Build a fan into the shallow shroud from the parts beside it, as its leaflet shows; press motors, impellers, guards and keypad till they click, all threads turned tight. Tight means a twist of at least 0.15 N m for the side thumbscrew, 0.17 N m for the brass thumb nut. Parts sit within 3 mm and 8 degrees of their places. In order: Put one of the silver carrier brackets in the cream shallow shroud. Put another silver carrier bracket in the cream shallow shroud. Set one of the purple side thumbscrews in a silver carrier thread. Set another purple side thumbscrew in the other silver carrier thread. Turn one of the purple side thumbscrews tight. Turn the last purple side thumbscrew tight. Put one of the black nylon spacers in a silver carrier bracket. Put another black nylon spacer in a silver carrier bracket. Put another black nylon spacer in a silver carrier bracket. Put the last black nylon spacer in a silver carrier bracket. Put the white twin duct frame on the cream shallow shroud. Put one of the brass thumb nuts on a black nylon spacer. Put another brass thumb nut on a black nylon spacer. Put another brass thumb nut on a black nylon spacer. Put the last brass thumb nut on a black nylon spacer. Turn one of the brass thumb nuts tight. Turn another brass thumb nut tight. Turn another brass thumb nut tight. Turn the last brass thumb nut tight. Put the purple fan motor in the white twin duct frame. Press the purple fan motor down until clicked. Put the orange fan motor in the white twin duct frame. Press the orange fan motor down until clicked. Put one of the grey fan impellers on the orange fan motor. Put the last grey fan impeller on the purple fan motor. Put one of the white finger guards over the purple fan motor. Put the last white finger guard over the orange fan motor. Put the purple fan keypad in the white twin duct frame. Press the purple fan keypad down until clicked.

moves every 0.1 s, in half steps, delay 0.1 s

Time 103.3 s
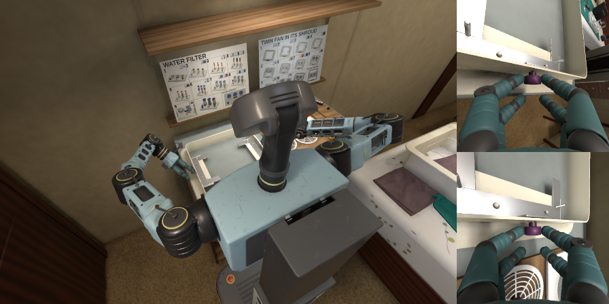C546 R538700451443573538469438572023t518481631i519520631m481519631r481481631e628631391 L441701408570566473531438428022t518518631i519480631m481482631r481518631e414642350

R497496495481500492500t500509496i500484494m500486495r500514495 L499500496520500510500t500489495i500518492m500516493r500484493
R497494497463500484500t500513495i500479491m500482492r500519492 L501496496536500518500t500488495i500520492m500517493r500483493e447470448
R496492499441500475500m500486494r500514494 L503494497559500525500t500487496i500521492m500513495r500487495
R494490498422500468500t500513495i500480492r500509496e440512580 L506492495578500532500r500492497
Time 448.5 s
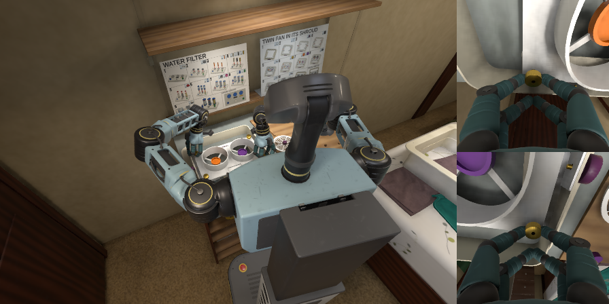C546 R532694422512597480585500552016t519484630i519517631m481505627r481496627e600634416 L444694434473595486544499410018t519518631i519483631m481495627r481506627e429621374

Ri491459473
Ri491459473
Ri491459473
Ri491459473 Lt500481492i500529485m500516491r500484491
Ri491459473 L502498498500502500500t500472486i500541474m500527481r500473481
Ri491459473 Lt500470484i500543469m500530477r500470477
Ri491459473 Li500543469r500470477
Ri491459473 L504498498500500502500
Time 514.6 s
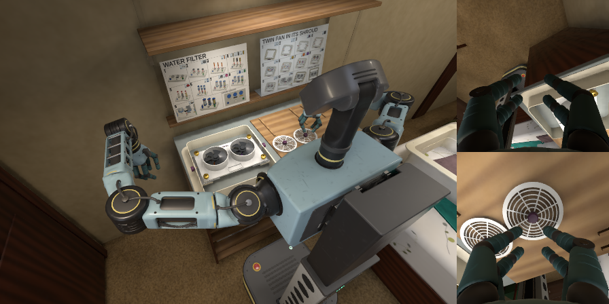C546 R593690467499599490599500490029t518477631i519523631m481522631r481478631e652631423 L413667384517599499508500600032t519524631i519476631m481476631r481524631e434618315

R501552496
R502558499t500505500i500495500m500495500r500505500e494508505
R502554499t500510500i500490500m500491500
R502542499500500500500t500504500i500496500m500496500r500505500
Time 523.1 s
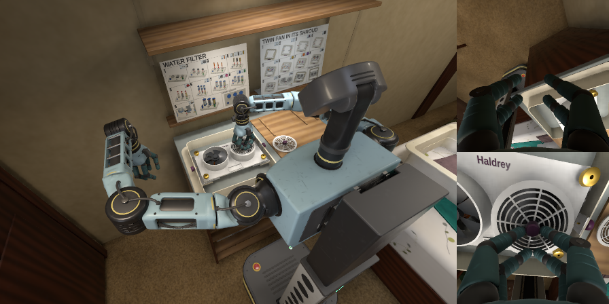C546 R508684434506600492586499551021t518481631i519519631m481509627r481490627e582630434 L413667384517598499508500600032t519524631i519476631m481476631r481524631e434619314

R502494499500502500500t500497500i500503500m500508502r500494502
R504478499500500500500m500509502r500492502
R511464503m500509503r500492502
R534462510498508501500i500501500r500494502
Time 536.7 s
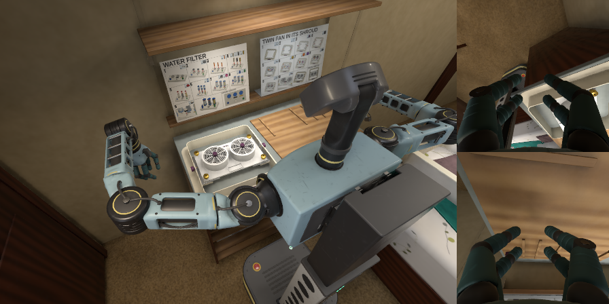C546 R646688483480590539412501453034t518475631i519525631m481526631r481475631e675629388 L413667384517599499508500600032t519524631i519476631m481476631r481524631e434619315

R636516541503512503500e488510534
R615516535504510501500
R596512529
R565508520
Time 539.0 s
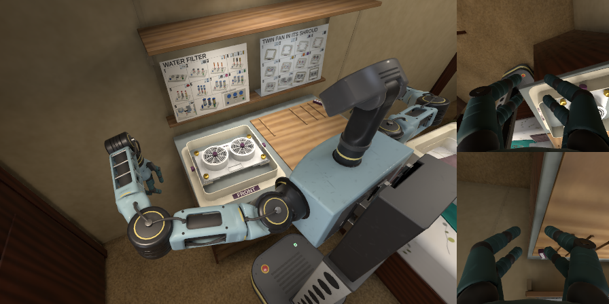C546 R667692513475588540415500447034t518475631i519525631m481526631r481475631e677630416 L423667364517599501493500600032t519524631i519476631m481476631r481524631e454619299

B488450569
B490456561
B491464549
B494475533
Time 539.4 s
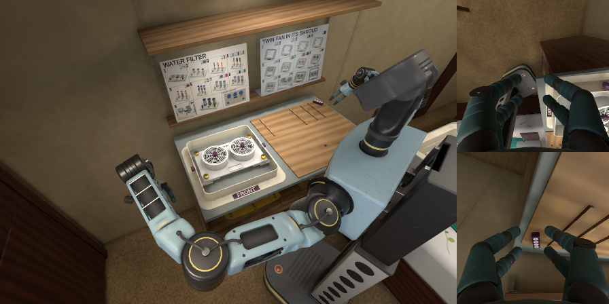C546 R649693536467588534428500431034t518475631i519525631m481526631r481475631e678630443 L440667342516599505473500596032t519524631i519476631m481476631r481524631e483619283

B497488516
R497494495500500500500
hold
R498496496
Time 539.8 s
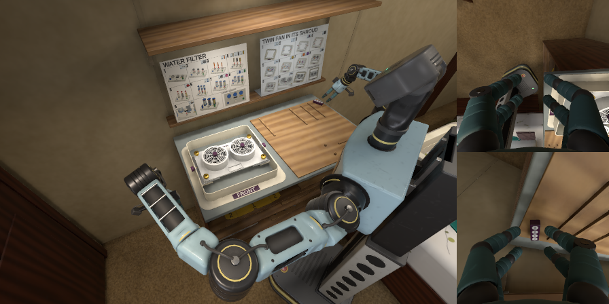C546 R643693543465588532432500427034t518475631i519525631m481526631r481475631e678630451 L446667335516599506467500594032t519524631i519476631m481476631r481524631e493619280

hold
hold
hold
hold
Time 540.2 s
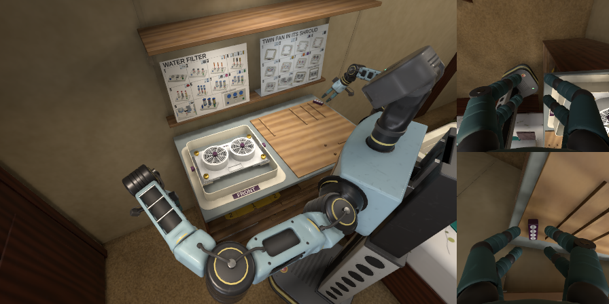C546 R643692542465588532432500427034t518475631i519525631m481526631r481475631e678630451 L446667335516599506467500594032t519524631i519476631m481476631r481524631e493619280

hold
R487496510
R475494523
R464496532500502500500
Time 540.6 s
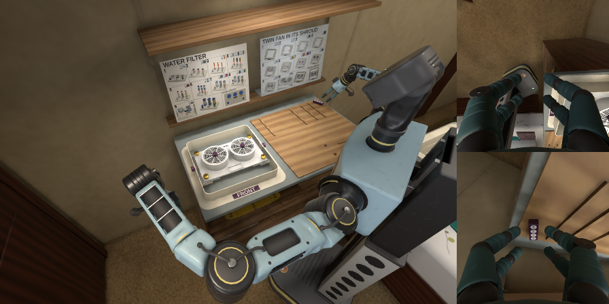C546 R643692542465588532432500427034t518475631i519525631m481526631r481475631e677630451 L446667335516599506467500594032t519524631i519476631m481476631r481524631e493619280

R463498534
R472498523
hold
hold
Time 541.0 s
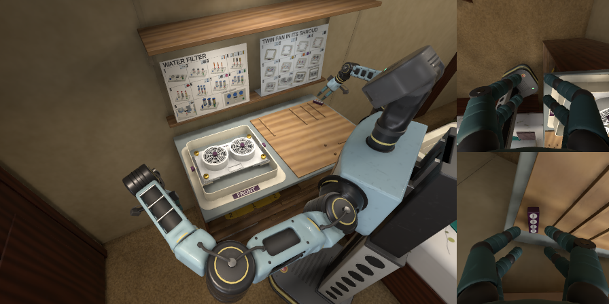C546 R636692548466588532431499427034t518475631i519525631m481526631r481475631e671630457 L446667335516599506467500594032t519524631i519476631m481476631r481524631e493619280

hold
hold
hold
R495514503
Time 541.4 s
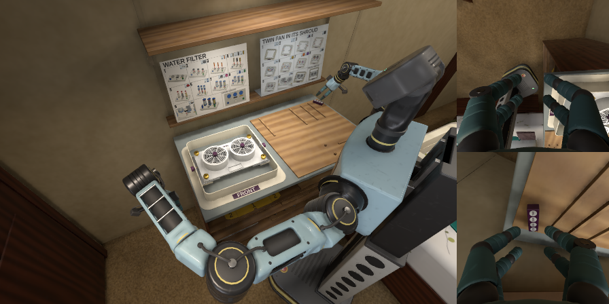C546 R636692548466588532431500427034t518475631i519525631m481526631r481475631e671630457 L446667335516599506467500594032t519524631i519476631m481476631r481524631e493619280

R488530508
R483546514
R480550517t500506500i500493500m500494500r500505500
R484546515t500512500i500489500m500488500r500512500
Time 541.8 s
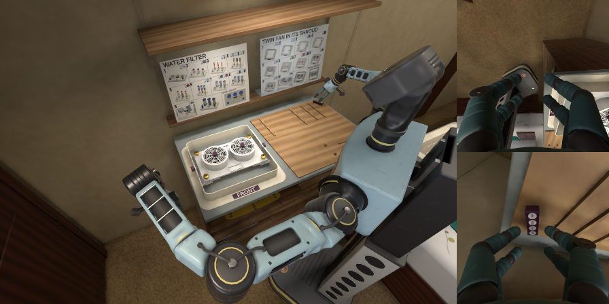C546 R634697550466588532431500427034t518475631i519525631m481526631r481475631e668630459 L446667335516599506467500594032t519524631i519476631m481476631r481524631e493619280

R487534512t500506500i500494499m500494500r500506500
R493520505t500504498i500492497m500493498r500507498
R497508500501500498500t500508497i500486495m500488496r500512496
Rt500513495i500480492m500482492r500518492
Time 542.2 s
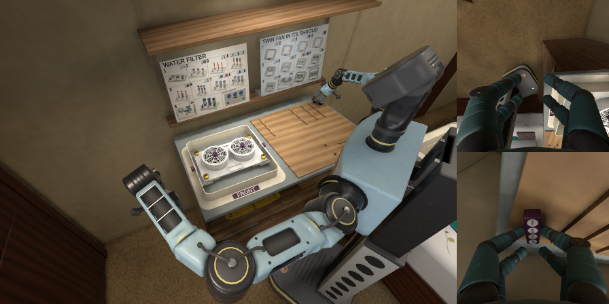C546 R632703552466588532431500427019t518482630i519517630m481516630r481484630e662632462 L446667335516599506467500594032t519524631i519476631m481476631r481524631e493619280

Rm500485494r500515494
R500500500i500481493
hold
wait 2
R502484491
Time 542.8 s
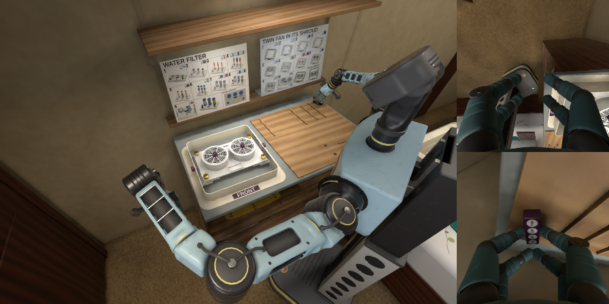C546 R631703552466588532431500427016t518483630i519516631m481506627r481494627e662632462 L446667335516599506467500594032t519524631i519476631m481476631r481524631e493619280

R500468479500498500500
R489460446498492499500
R475462410498482499500
R456470380498472496500
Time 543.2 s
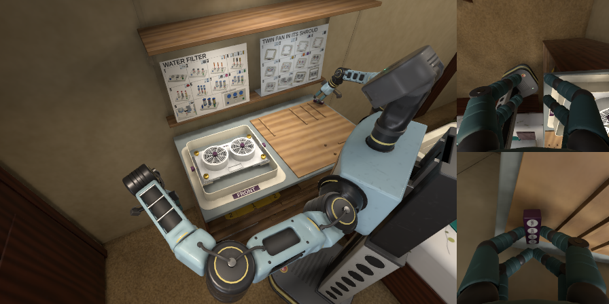C546 R631700549466589532432500427016t518483630i519516631m481506627r481494627e667631460 L446667335516599506467500594032t519524631i519476631m481476631r481524631e493619280

R439478366497464495500
R427484361497458495500e549500450
R419490361495454496500e537504460
R412494363494452498500e525504471
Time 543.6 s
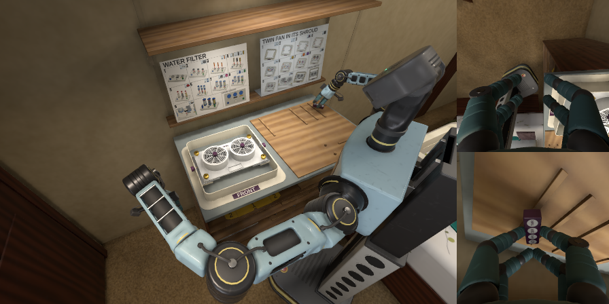C546 R622696528464590525446502416016t518483630i519516631m481506627r481494627e679629450 L446667335516599506467500594032t519524631i519476631m481476631r481524631e493619280

R408496365494452498500e514502483
R405498368496452499500
R404500370497450500500
R401502370496450502500
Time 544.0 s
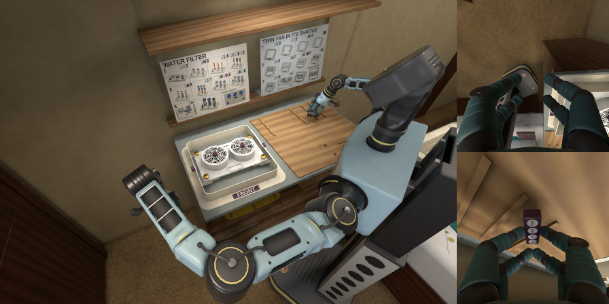C546 R607695506461591513471501404016t518483630i519516631m481506627r481494627e683630446 L446667335516599506467500594032t519524631i519476631m481476631r481524631e493619280

R398504373497452503500
R394504374496454505500
R393506379498454506500
R389506381498454506500
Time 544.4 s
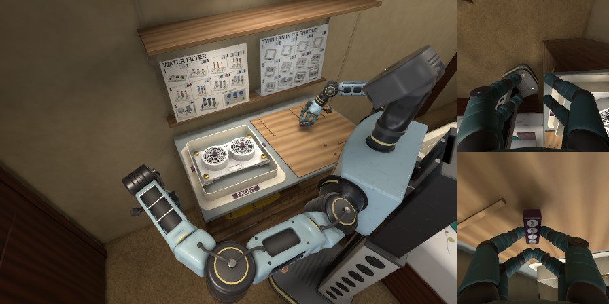C546 R591695484458591502497501400016t518483630i519516631m481506627r481494627e680629449 L446667335516599506467500594032t519524631i519476631m481476631r481524631e493619280

R387508386498458506500
R390508397498464506500
R396508410498470506500
R410508430498478506500
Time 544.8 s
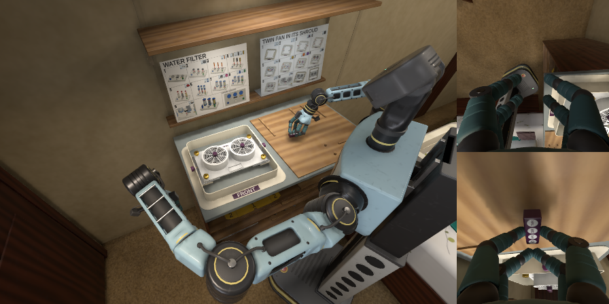C546 R572697465457590490522500402016t518483630i519516631m481506627r481494627e669630458 L446667335516599506467500594032t519524631i519476631m481476631r481524631e493619280

R425506449499486504500e429502539
R452504469
hold
hold
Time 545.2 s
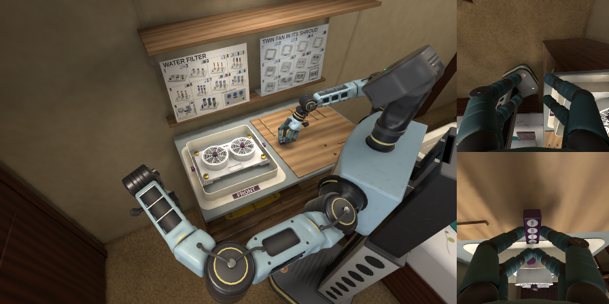C546 R558698455456589485531500405016t518483630i519516631m481506627r481494627e657631465 L446667335516599506467500594032t519524631i519476631m481476631r481524631e493619280

hold
hold
hold
hold
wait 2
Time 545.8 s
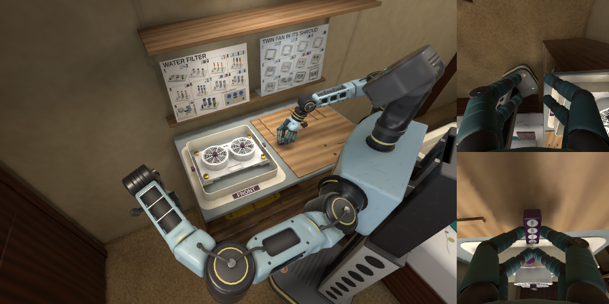C546 R558698455456589485532500405016t518483630i519516631m481506627r481494627e656631465 L446667335516599506467500594032t519524631i519476631m481476631r481524631e493619280

hold
R504508501499500502500
R504518501499500504500
R504526501
R503526500
R503518500
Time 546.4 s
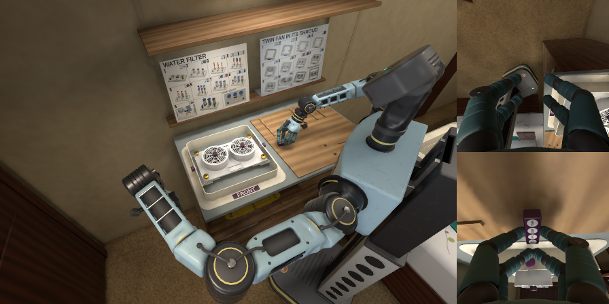C546 R558700455455588485532500405016t518483630i519516631m481506627r481494627e657631465 L446667335516599506467500594032t519524631i519476631m481476631r481524631e493619280

R500510500500500500500
R500502500
hold
hold
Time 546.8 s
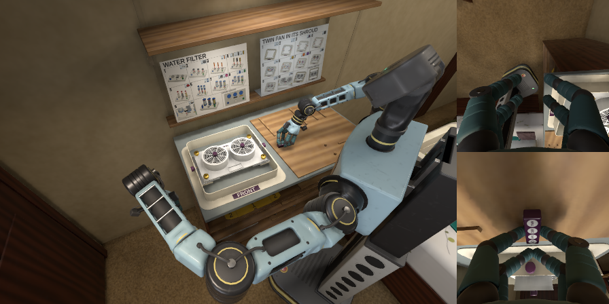C546 R558703455455588485532500405016t518483630i519516631m481506627r481494627e656632465 L446667335516599506467500594032t519524631i519476631m481476631r481524631e493619280

R501500498500502500500t500506498i500490496m500497498r500503498
R501498498497504500500t500499500i500499500m500501500r500501500
R501498498498502499500t500498500i500502500m500502500r500498500
R501500498500498500500t500496500i500504500m500504500r500496500
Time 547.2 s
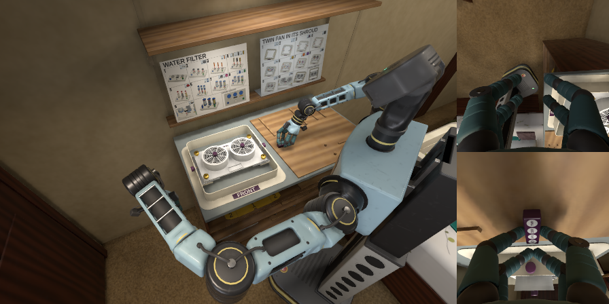C546 R558703455455588484530499405019t518482630i519517631m481507627r481493627e656632465 L446667335516599506467500594032t519524631i519476631m481476631r481524631e493619280

R502500501500498500500t500493500i500508500m500511502r500489502
R502500501500502500500t500493500m500513503r500487503
R503498500500502500500t500497500m500512503r500487503
R503494497502498501500t500496500i500506500m500512502r500487502
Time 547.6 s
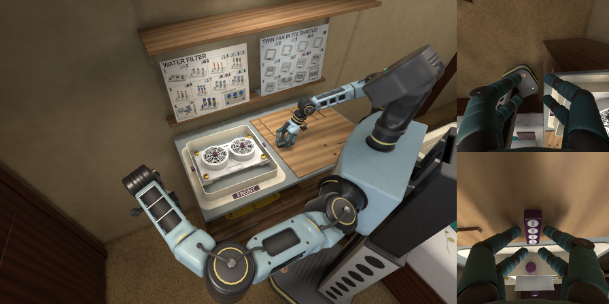C546 R558703455455588484531499405033t518475630i519524631m481518629r481483629e656632465 L446667335516599506467500594032t519524631i519476631m481476631r481524631e493619280

R503476497502496501500t500485501i500516500m500521502r500479502
R501456498504492501500t500481501i500519500m500522501r500478501
R504450498514474496500
R505458497523454491500
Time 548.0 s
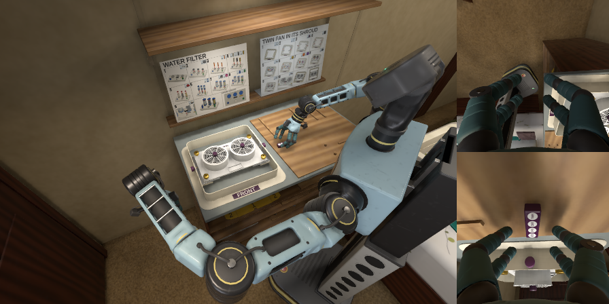C546 R558698455455588485533501406064t518459632i519539632m481538631r481462631e657631465 L446667335516599506467500594032t519524631i519476631m481476631r481524631e493619280

R505470494533430486500
R505478494536414483500m500502500r500498500e455486519
R507482492537402482500e446486520
R507486492535398480500e445484518
